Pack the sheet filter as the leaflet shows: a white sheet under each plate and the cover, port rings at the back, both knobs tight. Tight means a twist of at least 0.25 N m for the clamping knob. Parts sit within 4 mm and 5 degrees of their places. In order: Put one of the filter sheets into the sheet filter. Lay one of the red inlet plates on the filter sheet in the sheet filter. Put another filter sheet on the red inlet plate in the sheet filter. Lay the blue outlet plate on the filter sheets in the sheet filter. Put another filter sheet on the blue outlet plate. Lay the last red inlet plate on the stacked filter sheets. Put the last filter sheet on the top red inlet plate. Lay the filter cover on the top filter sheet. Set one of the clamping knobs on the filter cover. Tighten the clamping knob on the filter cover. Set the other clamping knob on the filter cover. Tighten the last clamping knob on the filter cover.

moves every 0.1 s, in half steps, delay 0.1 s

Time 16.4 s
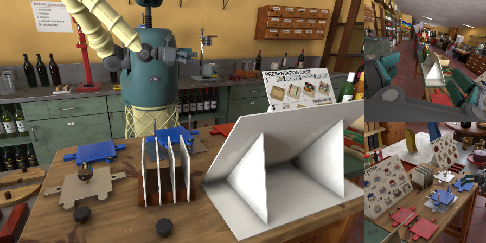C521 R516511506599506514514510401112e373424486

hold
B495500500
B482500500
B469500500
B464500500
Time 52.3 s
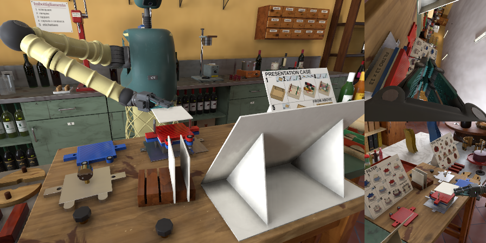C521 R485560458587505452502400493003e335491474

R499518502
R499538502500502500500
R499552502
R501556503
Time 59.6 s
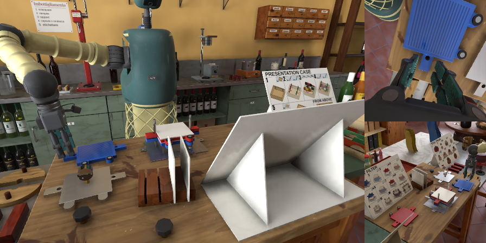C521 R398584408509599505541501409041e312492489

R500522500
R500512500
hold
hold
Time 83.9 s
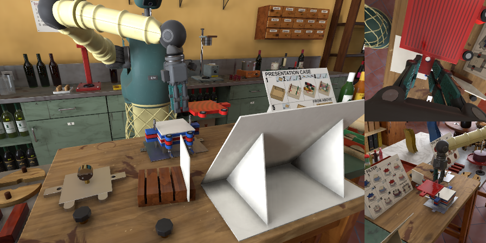C521 R495549424510599503533499406028e380471466

R404526506
R416522505
R438516506
R461510505
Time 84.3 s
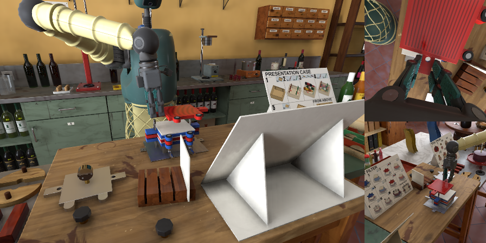C521 R475554425510599503533500406028e361473469

R483504502
hold
hold
R500498500
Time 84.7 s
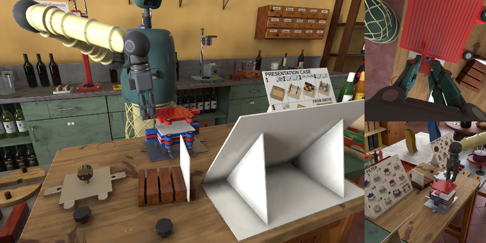C521 R469556426509600503533500406028e356473471

hold
hold
R502500501
R501502503501498498500
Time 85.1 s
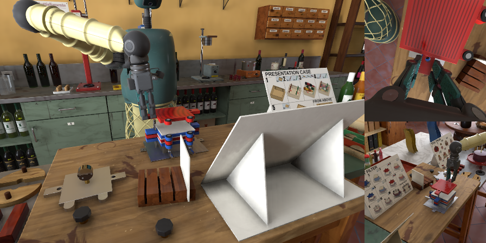C521 R469556426509600503533500406028e356473471

R499506502
R500508500
R500512500
R502516501
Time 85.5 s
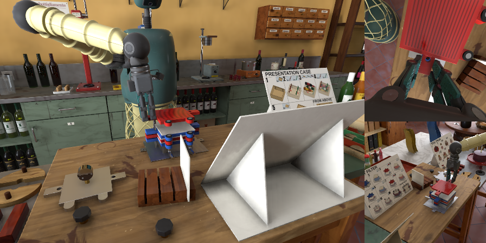C521 R469557426510599504534500406028e356474470

R499512502
R499502502
hold
hold
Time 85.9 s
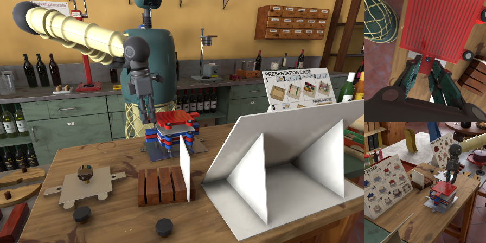C521 R469559426509599504534500406028e356475470

hold
hold
R500516500
R500532500
R502534501
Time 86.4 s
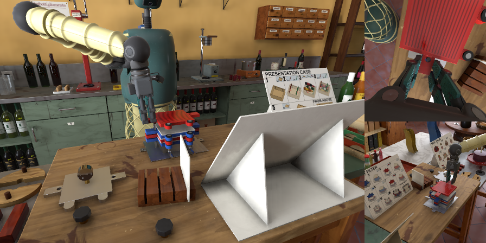C521 R469561426509599504534500406028e356476470

R500526500
R502512501
R501502503
hold
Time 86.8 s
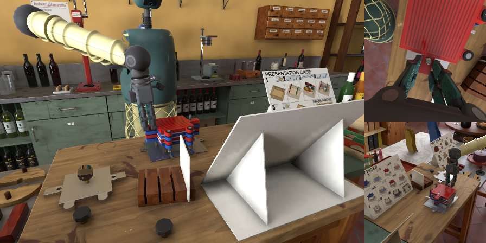C521 R469566426509600504534500406028e357478469

hold
R500500500500500500514
hold
R502498501
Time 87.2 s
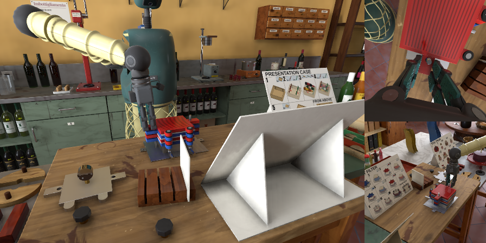C521 R469567426509600503533500406029e357478469

hold
hold
hold
R490480497
R481460492498502499500
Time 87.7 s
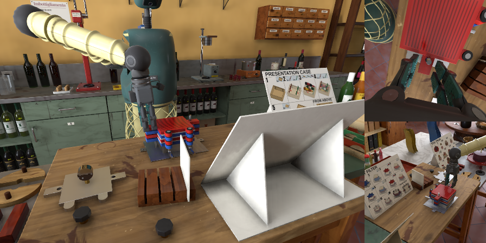C521 R469566426509599503533500406042e357478469

R477442483497512496500
R483436477495522493500
R495446475494528490500
R508464477493532487500
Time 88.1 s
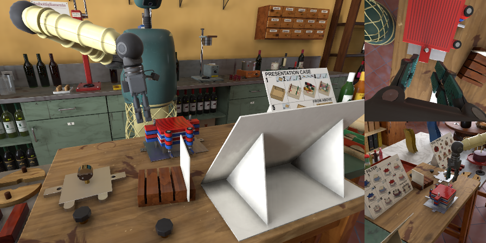C521 R465555422513599500525497403042e351474472

R514474478493534487500
R516480479492534489500
R517480480492534489500
R520478479491534486500
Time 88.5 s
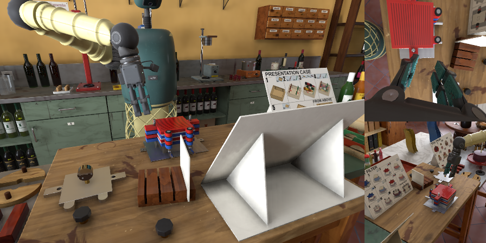C521 R467549417520598491500491400042e349470474

R518480478491534486500
R517480480491534486500
R517480480491536486500
R518482478492536489500
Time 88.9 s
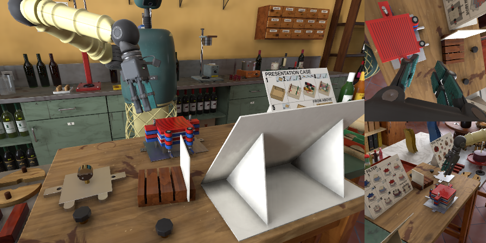C521 R471544413526594480473487405042e350467476

R520484474492534489500
R522484471491534486500
R522488471491534486500
R523488469492534489500
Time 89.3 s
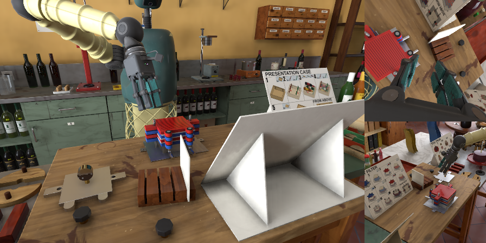C521 R475541407528590467448486416042e354462477

R528490465492534489500
R529494461490534488497
R533498459490534488500
R532500456490536488500
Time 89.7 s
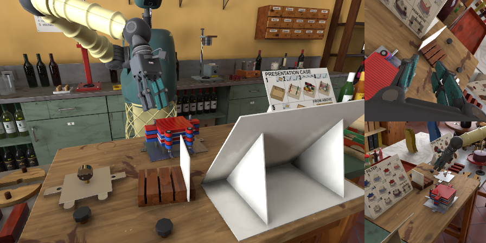C521 R481539399526586456427487433039e362458476

R537504452490536488500
R543508448490534488496
R547514441490534488500
R549520437490534488500
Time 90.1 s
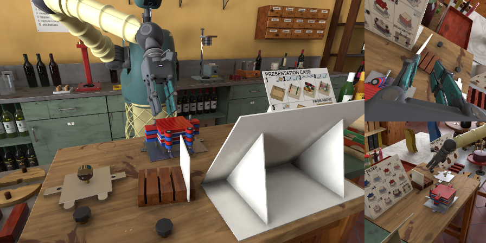C521 R489540389520581445411491456035e376457474

R549522437490532488500
R546520443492528489497
R534516457495522493500
R521510473496514495500
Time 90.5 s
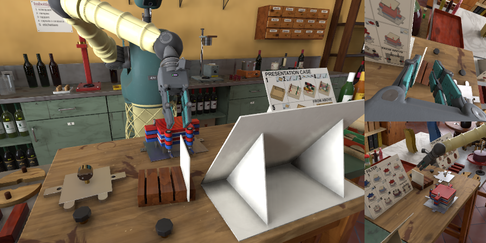C521 R499544375512576437402498479032e393462469

R509504487
hold
hold
hold
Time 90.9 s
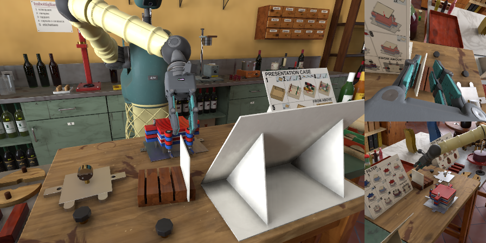C521 R502546371510575435401500485032e399464468

R503512495500500500490
R503526490
R503534486
R503534486
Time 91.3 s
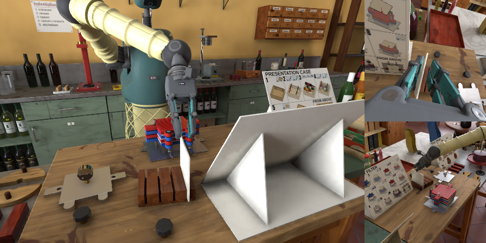C521 R502549370510575435401500485022e400466468

R503528490
R502520492
R502510496
R501504498
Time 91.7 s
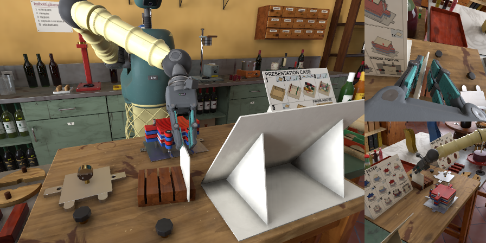C521 R502555367510575435401500485022e401470466

hold
R500498500500500500478
hold
hold
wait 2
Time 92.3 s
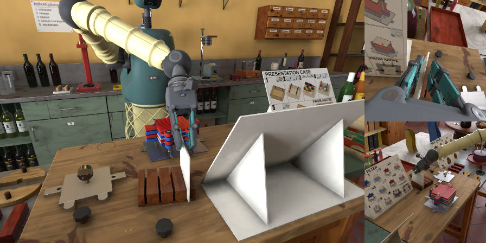C521 R502555367510575435401500485022e402471466

hold
hold
hold
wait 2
R501478503
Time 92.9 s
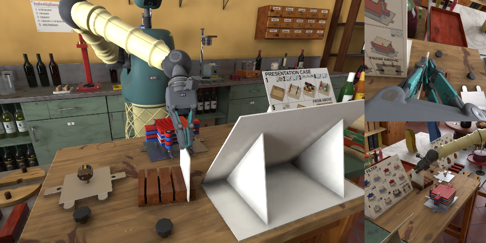C521 R502555367510575435401500485003e402470466

R501454503
R498428512
R496416525
R494406537
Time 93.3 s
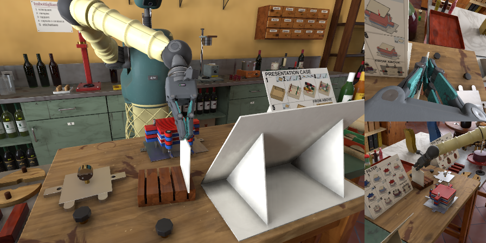C521 R502546368510575435401500485003e400466468

R493408548499498502500
R490412558494492503500
R490420562490482506500
R489436560485476510500
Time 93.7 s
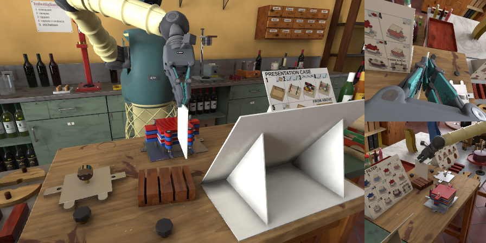C521 R501527378511573433402499482003e393453474

R489452555483472511500
R490466549483470511500
R490474545483470511500
R490476545483470511500
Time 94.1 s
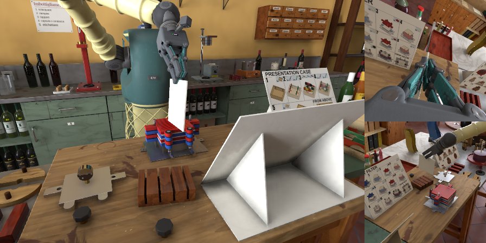C521 R499515391520566427408487463003e383443481

R492478545483470511500
R492478545483470511500
R493480544483470511500
R491484543481472510500
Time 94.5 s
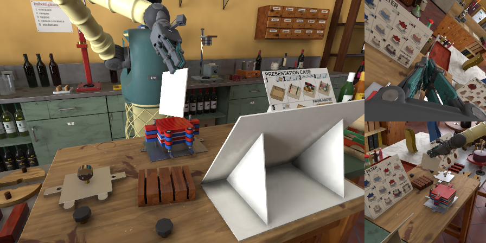C521 R497510401531557424420473447003e373439486

R493486544481472510500
R493492544480472512500
R492496545480472512500
R492502545478472511500
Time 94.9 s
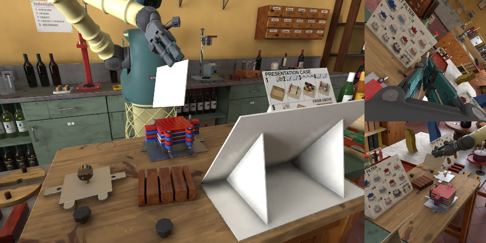C521 R495507410543549424435458436003e364437490

R492508545478472511500
R493516544477474510500
R493522544477474510500
R492532545477474510500
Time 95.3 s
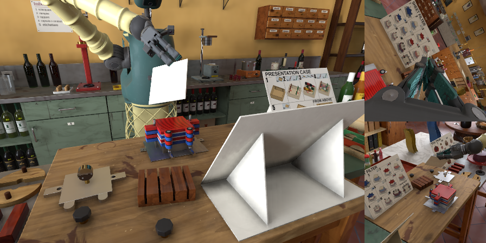C521 R493509420554541426453442434003e354440491

R492540545475476509500
R492550545473478508500
R492558545470478509500
R492564545470480509500
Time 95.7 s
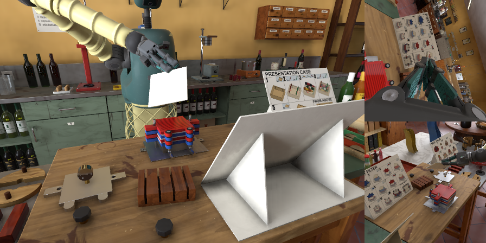C521 R491517430564532430470426440003e346449488

R492568545471480507500
R492568545469480507500
R492568545469480507500
R492568545471480507500
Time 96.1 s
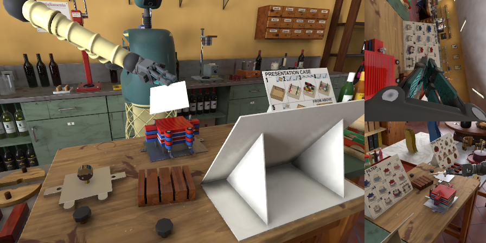C521 R489532440572520434483413455003e341465481

R492570545470480509500
R492570545470480509500
R492568545471480507500
R492562541473480508500
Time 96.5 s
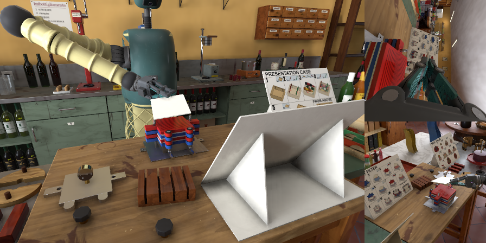C521 R487547449580511441495404474003e337479476

R495554536476482508500
R495540527482488504500
R498526517490492502500
R499512506495496502500
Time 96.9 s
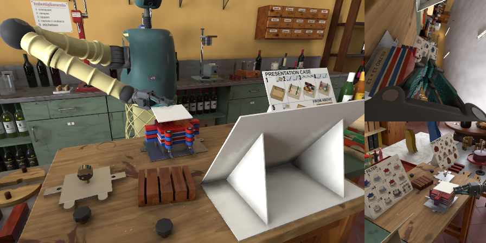C521 R486558457586506450501400491003e336490474

hold
hold
hold
R501514503
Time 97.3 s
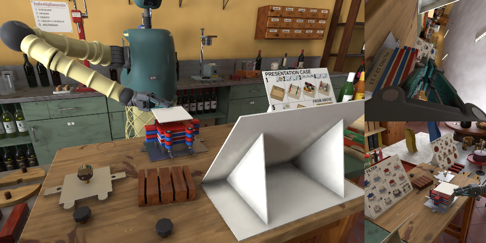C521 R485560458587505451502400494003e335491474

R500530504
R500532504
R499526502500500500522
R499514502
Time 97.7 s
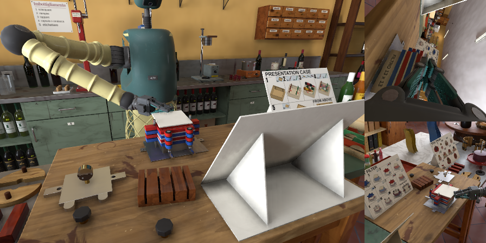C521 R485566459587505451502400494004e336495473

hold
hold
R500500504
R493498521
